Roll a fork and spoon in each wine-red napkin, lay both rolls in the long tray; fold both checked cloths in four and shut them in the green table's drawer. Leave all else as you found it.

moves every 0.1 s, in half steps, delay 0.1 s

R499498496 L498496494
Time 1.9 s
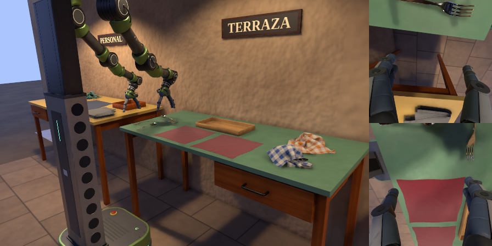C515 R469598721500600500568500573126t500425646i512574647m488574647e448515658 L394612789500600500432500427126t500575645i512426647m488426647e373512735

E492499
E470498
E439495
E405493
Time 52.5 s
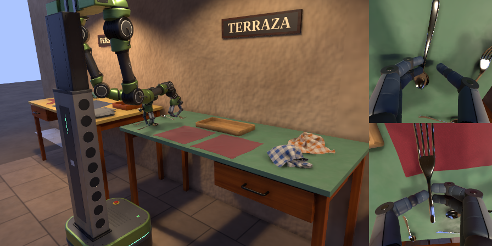C515 R486617730500600500426500433003t500489628i512509631m488509631e428563644 L434630741500600500429500570026t500521645i512478647m488478646e363561711

hold
Lm500500501
Lt500501501
L497500500
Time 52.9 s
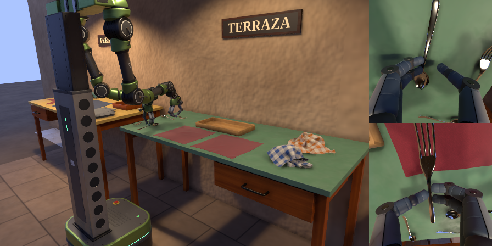C515 R486617730500600500426500433003t500489629i512509630m488509631e428563644 L434630741500600500429500570026t500522645i512479646m488479647e363561711

hold
hold
hold
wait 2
Rt500505497i500495498 L499500499m500500499
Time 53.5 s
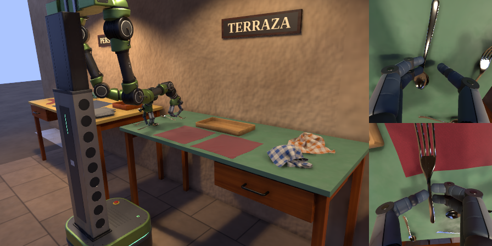C515 R486617730500600500426500433003t500489629i512509630m488509631e428563644 L434630741500600500429500570026t500522646i512479646m488479647e363561711

hold
hold
L499500499
hold
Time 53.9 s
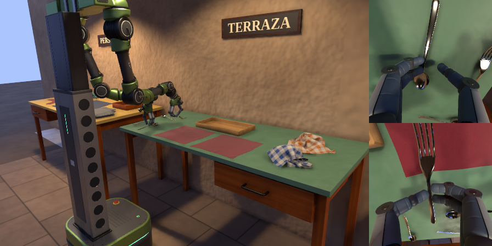C515 R486617730500600500426500433001t500490628i512507630m488508630e428563644 L434630741500600500429500570026t500522646i512479646m488479646e363561711

Rt500503499m500497499
Rm500497499 Lm500500501
Rt500502500i500498500
L496500498
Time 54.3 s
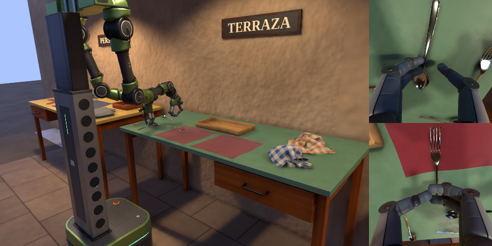C515 R486617730500600500426500433000t500494627i512505629m488505629e428563644 L434630741500600500429500570026t500522646i512479646m488479646e363561711

Rt500502500m500498500
Ri500498499
Rt500499501i500500501m500500501
Rt500499501
L500500497500502500500
Rt500501500i500499499m500499500 L503500494500508500500
Rt500503498i500497498m500497498 L506502489500514500500
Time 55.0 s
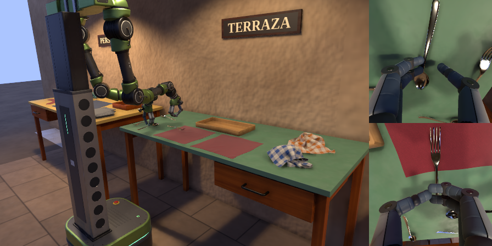C515 R486617730500600500426500433000t500493628i512504630m488504630e428563644 L433630741500600500429500570026t500522646i512479646m488479647e362561711

Rt500504498 L510504485500520500500
Rt500502499i500498499m500498499 L510506485500520500500
Rt500500501i500499500m500500501 L508508488500514500500
L504508493499508499500
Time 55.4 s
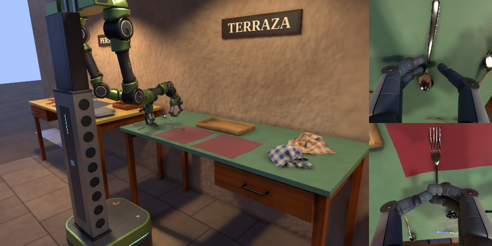C515 R486617730500600500426500433000t500495627i512503630m488503629e428563644 L435631739500600500436500577026t500522646i512479646m488479647e362561710

Rm500499500
L499502499
hold
hold
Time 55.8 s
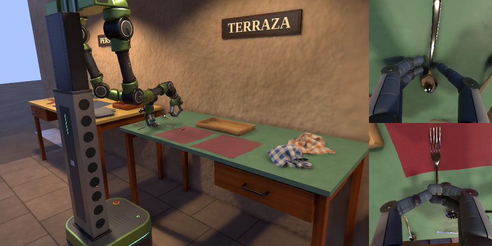C515 R486617730500600500426500433000t500494629i512504630m488504630e428563644 L436632738500600500438500579026t500522646i512479646m488479647e363561710

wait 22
Lt500494500i500505500m500506500
hold
Lt500494499i500505500m500506499
Lt500494499i500505500m500506499
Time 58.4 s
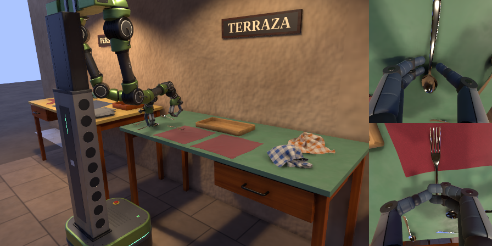C515 R486617730500600500426500433000t500494629i512504630m488504630e428563644 L436632738500600500438500579019t500518646i512482646m488483647e362561710

Lt500495500i500505500m500506500
Lt500496500i500505500
Lt500496500i500505500m500505500
Lt500495500i500505500m500505500
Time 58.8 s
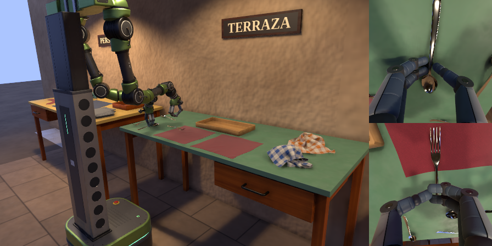C515 R486617730500600500426500433000t500494629i512504630m488504630e428563644 L436632738500600500438500579007t500512645i512488647m488489647e362561710

Li500505500m500506500
Lt500499499i500501499m500502499
Lt500496497i500503498m500504497
Lt500494497i500504498m500505497
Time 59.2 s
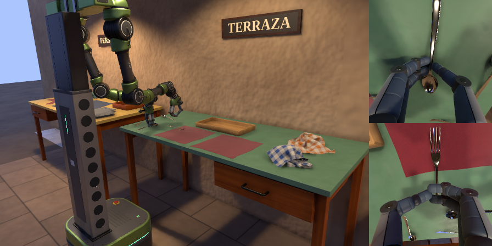C515 R486617730500600500426500433000t500494629i512504630m488504630e428563644 L436632738500600500438500579003t500511646i512491647m488491648e362561710

hold
hold
Lt500495498
hold
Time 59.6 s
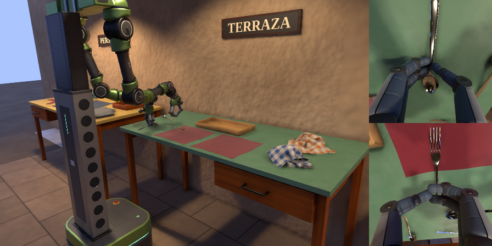C515 R486617730500600500426500433000t500494629i512504630m488504630e428563644 L436632738500600500438500579002t500510645i512491646m488491647e362561710

hold
hold
hold
hold
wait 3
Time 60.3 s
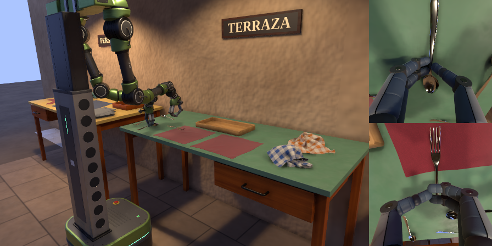C515 R486617730500600500426500433000t500494629i512504630m488504630e428563644 L436632738500600500438500579002t500510645i512491646m488491647e362561710

hold
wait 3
L499496499
L499492499
L499488499
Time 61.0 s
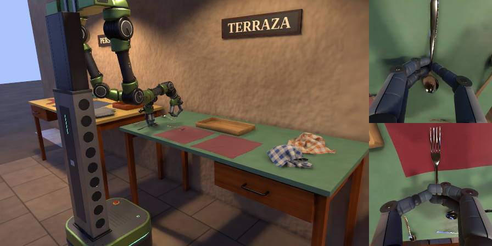C515 R486617730500600500426500433000t500494629i512504630m488504630e428563644 L436632738500600500438500579002t500510645i512491646m488491647e362561710

L497484500
L497480500
L497480500
L499478499
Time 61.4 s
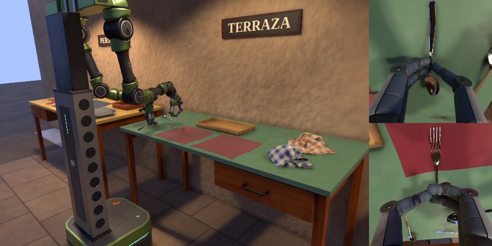C515 R486617730500600500426500433000t500494629i512504630m488504630e428563644 L435630738500600500438500579000t500509645i512492646m488492646e362561710

L499480499
L499482499t500499500
L500486500
hold
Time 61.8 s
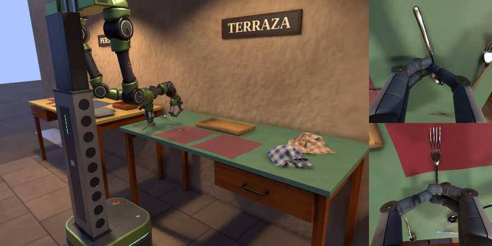C515 R486617730500600500426500433000t500494629i512504630m488504630e428563644 L435627738500600500438500579000t500506643i512494645m488495645e361562710

Lt500499500i500501500
L497498500
Lm500502500
hold
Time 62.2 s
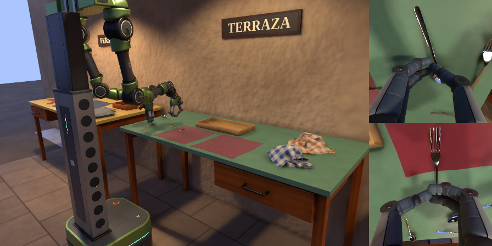C515 R486617730500600500426500433000t500494629i512504630m488504630e428563644 L436626738500600500438500579000t500506644i512494646m488495645e362562710

Lt500498499i500502499
Lm500502499
hold
Lt500500501i500500501m500501500
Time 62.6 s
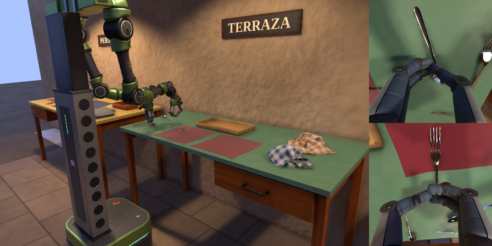C515 R486617730500600500426500433000t500494629i512504630m488504630e428563644 L435626738500600500438500579000t500505644i512495645m488496646e361562710

Lm500500501
Lm500501500
Lt500497499i500502499m500503499
Lt500496499i500503499
Lm500503499
Lt500499500i500501500m500502500
Li500501500
Li500502499
Lt500498499i500502499m500503499
hold
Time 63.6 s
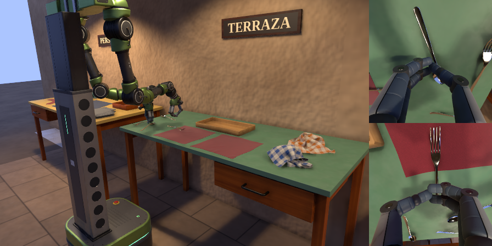C515 R486617730500600500426500433000t500494629i512504630m488504630e428563644 L435626738500600500438500579000t500505645i512495646m488496647e361562710

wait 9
L497500500500496500500m500502499
L497502500500488500500t500503500i500497500m500497499
L496506501500478500500t500511501i500490501m500489500
L494508503500468500500t500515501i500486501m500485500
L493508507500462500500
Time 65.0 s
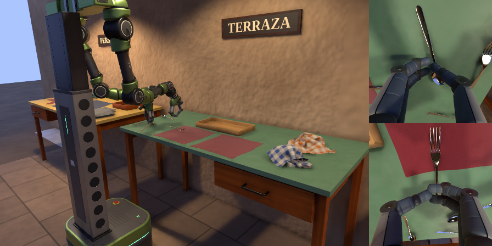C515 R486617730500600500426500433000t500494629i512504630m488504630e428563644 L435627739500600500433500574004t500511645i512490646m488490646e362561710

L493508507500460500500t500507500i500493500
L493510507500462500500
L494510505500470500500
L494512503500478500500m500499500
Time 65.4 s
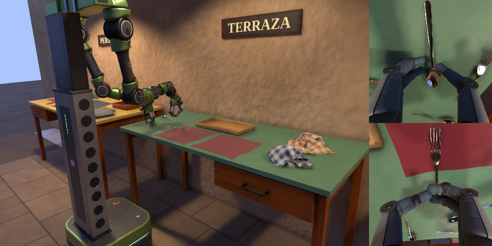C515 R486617730500600500426500433000t500494629i512504630m488504630e428563644 L434628740500600500418500558023t500521646i512481647m488481646e365561711

L496512501500484500500
L497516500
L499516501
L499516501
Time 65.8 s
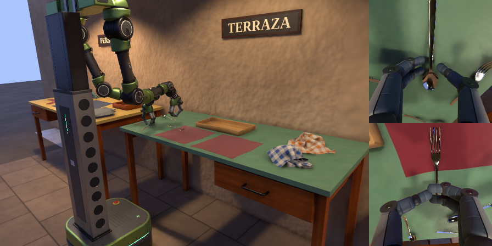C515 R486617730500600500426500433000t500494629i512504630m488504630e428563644 L434631740500600500414500550023t500521646i512480647m488480646e366560712

L499512499
L499506499
hold
hold
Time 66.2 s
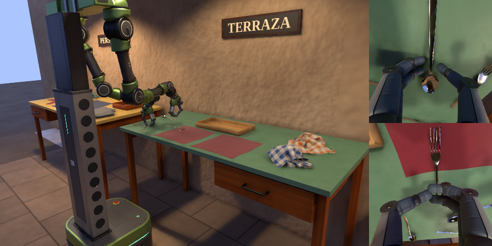C515 R486617730500600500426500433000t500494629i512504630m488504630e428563644 L434633740500600500414500550023t500521646i512480647m488480646e366560712

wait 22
L499500499500504500500t500495500i500505500m500505500
L499500499500506500500
Lt500495500i500505500
L497498500501504499500t500495500i500506500m500505500
Lt500495500i500505500m500505500
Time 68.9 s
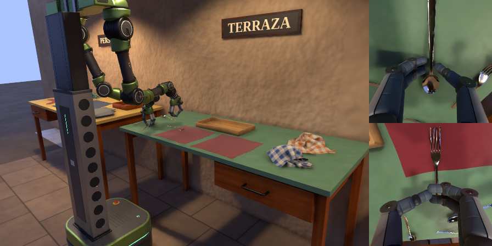C515 R486617730500600500426500433000t500494629i512504630m488504630e428563644 L434633740500600500415500552015t500516646i512485647m488484646e366560712

Lt500495500i500506500m500505500
L499498499500500500500t500495500i500506500m500505500
Lt500499500i500501500m500505500
Lm500502500
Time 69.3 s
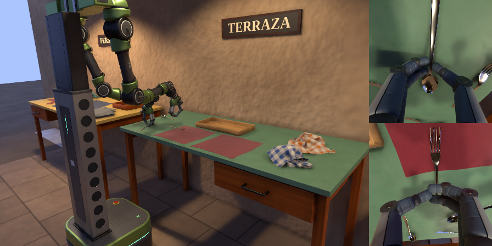C515 R486617730500600500426500433000t500494629i512504630m488504630e428563644 L434633740501600500415500553004t500511646i512490647m488490647e366560712

Lt500496498i500504498m500502499
Lt500492497i500507498m500504498
Lt500490496i500508497m500506497
hold
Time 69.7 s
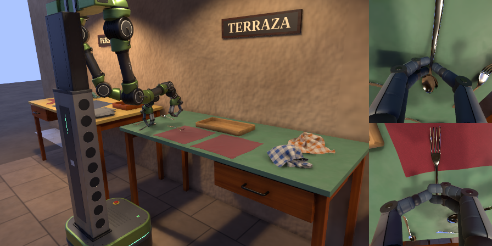C515 R486617730500600500426500433000t500494629i512504630m488504630e428563644 L434633740500600500415500553002t500510645i512491647m488491647e366560712

Lm500506497
Li500506498
hold
Lm500505498
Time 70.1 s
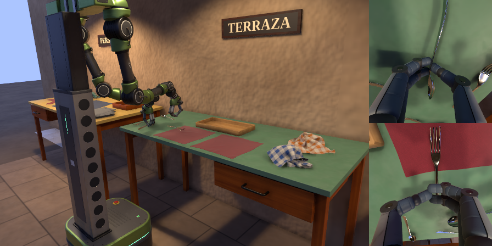C515 R486617730500600500426500433000t500494629i512504630m488504630e428563644 L434633740500600500415500553000t500507644i512494646m488493646e366560712

hold
hold
L497496500500502500500
L497492500500504500500
L497486500500506500500
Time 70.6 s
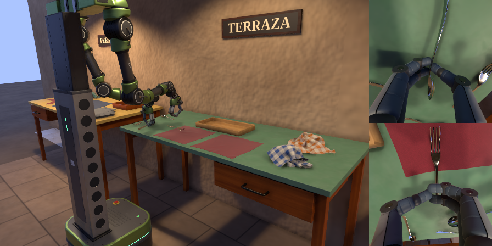C515 R486617730500600500426500433000t500494629i512504630m488504630e428563644 L434633740500600500415500553000t500507644i512494646m488493646e366560712

L499482499500510500500
L499480499500516500500
L499480499501520501500
L497482500500524500500
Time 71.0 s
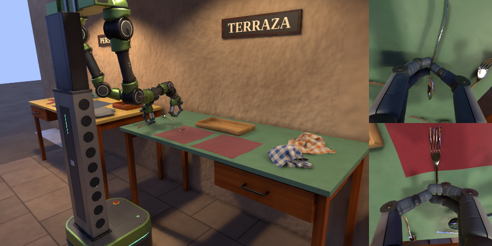C515 R486617730500600500426500433000t500494629i512504630m488504630e428563644 L434630740500600500419500559000t500507644i512494646m488493646e365561712

L497482500500524500500
L499486499500522500500
L499488499500516500500
L499492499500510500500
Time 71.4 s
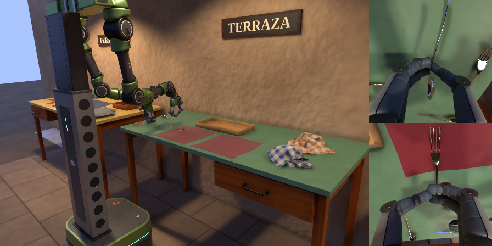C515 R486617730500600500426500433000t500494629i512504630m488504630e428563644 L434627740500600500427500568000t500507644i512494646m488493646e363561711

hold
hold
hold
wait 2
B500497500
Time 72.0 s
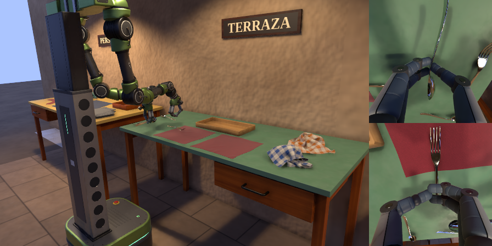C515 R486617730500600500426500433000t500494629i512504630m488504630e428563644 L434627740500600500429500571000t500507644i512494646m488493646e362561711

B500490499
B500479498
B500467498
B500456497
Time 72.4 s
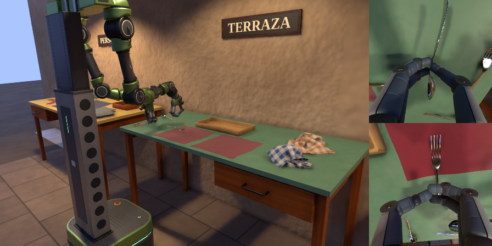C515 R490617727500600500426500433000t500494629i512504630m488504630e431563642 L437627737500600499429501571000t500507644i512494646m488493646e365561708

B500447496
B500440495
Lt500496498i500506497 B500436496
B499435496
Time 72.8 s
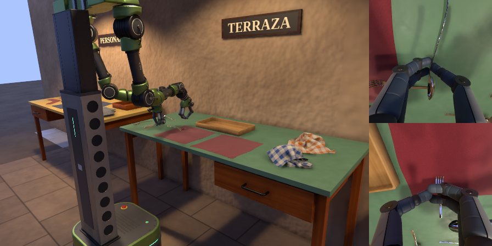C515 R508617709500600500425500434000t500494629i512504630m488504630e445563627 L456627720500600500430500572000t500507644i512494646m488493646e381561694

B499435495
B500437495
B500442495
B500449496
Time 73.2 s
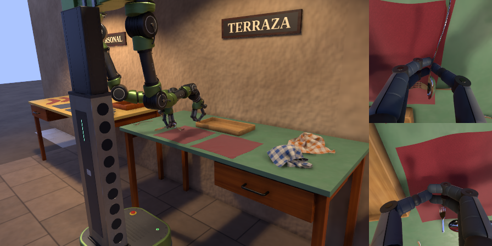C515 R528617689500600500424500435000t500494629i512504630m488504630e465563607 L476627700500600500431500573000t500507644i512495646m488493646e401561675

B500457497
B500466498
B500477498
B500489499
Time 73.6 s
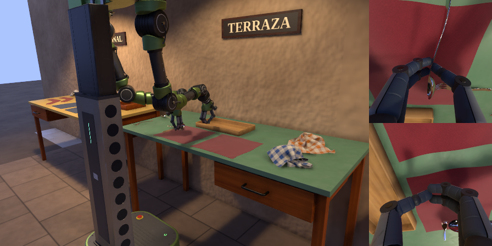C515 R541617676500600500423500436000t500494629i512504630m488504630e478563594 L489627688499600500432500573000t500507644i512495646m488493646e415561662

hold
hold
hold
hold
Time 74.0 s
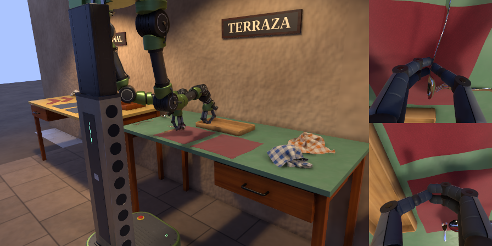C515 R541617675500600500423500436000t500494629i512504630m488504630e480563592 L489627688500600500432500573000t500507644i512495646m488493645e416561660

hold
hold
hold
hold
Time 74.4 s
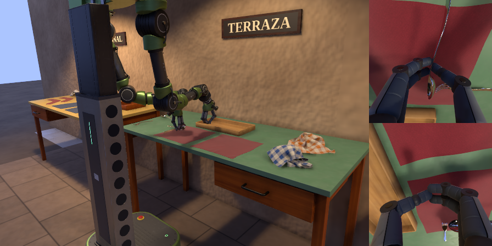C515 R542617675500600500423500436000t500494629i512504630m488504630e480563591 L490627687500600500432500573000t500507644i512495646m488493645e417561660

hold
hold
hold
L499498496500504500500
L500498494500508500500
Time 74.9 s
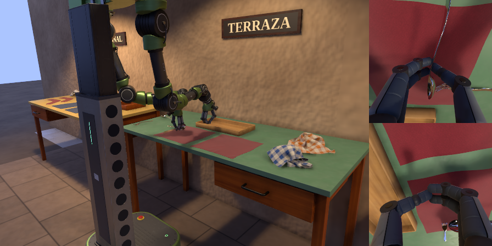C515 R541617675500600500423500436000t500494629i512504630m488504630e480563591 L489627687500600500432500573000t500507644i512495646m488493645e417561660

L499498490500516500500
L499498487500522500500
L497498483500532500500
L499498482501538499500
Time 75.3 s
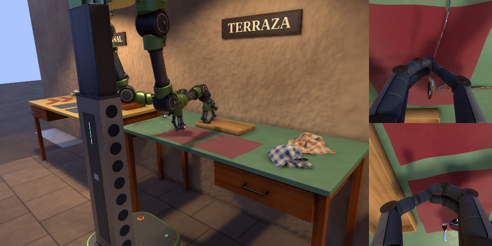C515 R541617675500600500423500436000t500494629i512504630m488504630e480563591 L489627686499600500437500578000t500507644i512495646m488493645e416562660

L499500479501542499500
L497500477501542499500
L499500476500542500500
L499498476500542500500
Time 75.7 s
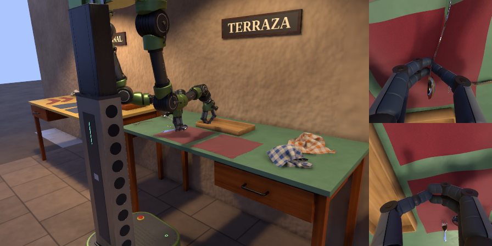C515 R541617675500600500423500436000t500494629i512504630m488504630e480563591 L489627683500600500456500590000t500507644i512495646m488493645e412563658

L500498477499544499500
L500498477499544499500
L497498477499544499500
L497500477501542499500i500504498m500506497
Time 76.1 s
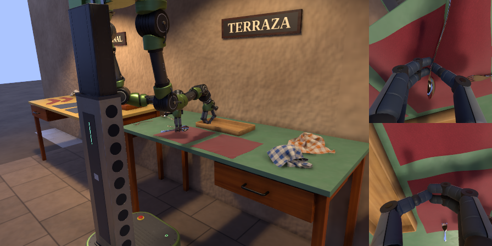C515 R541617675500600500423500436000t500494629i512504630m488504630e480563591 L490627679500600500479500598000t500507644i512495646m488493645e407563657

L499500479501542499500
L497500480501542499500
L499500484500544500500
L497500486500544500500t500495498i500503499m500501500
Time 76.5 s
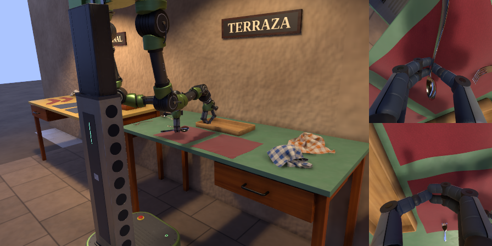C515 R541617675500600500423500436000t500494629i512504630m488504630e480563591 L490627676500600500502500600000t500506643i512496645m488496644e403564656

L499502487500544500500t500497499m500500501
L499502487500544500500i500502500
L497502489500542500500t500500501i500500501m500498501
L497502489499542499500
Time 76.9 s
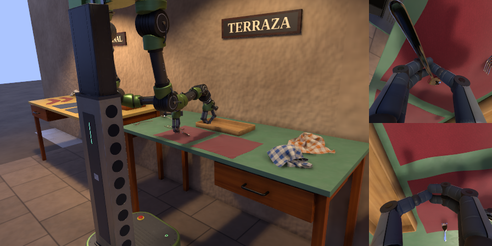C515 R541617675500600500423500436000t500494629i512504630m488504630e480563592 L489627674500600500527500596000t500505643i512496645m488495645e399564656

L497500489500542497500t500499500i500501500m500499500
L497502489499544499500i500502499m500501500
L497502489501544499500t500498499
L499502490500542500500
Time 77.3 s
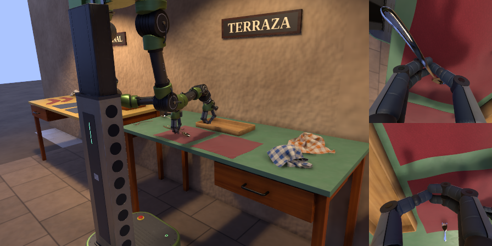C515 R541617675500600500423500436000t500494629i512504630m488504630e480563592 L489628672500600500549500587000t500506644i512495646m488494645e394564656

L497506492500536500500i500502499
L500506492499530499500t500498499
L499510493499522499500
L497510494500514500500m500501499
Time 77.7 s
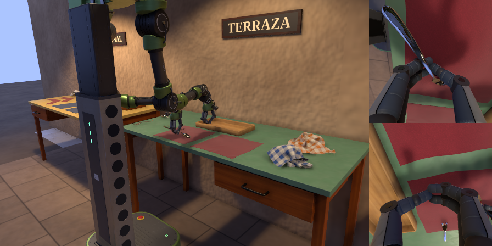C515 R541617675500600500423500436000t500494629i512504630m488504630e480563592 L489628671500600500567500575000t500505644i512496646m488495645e391564656

L497510497500508500500
L499508499t500497499i500503499m500502500
hold
Lm500502500
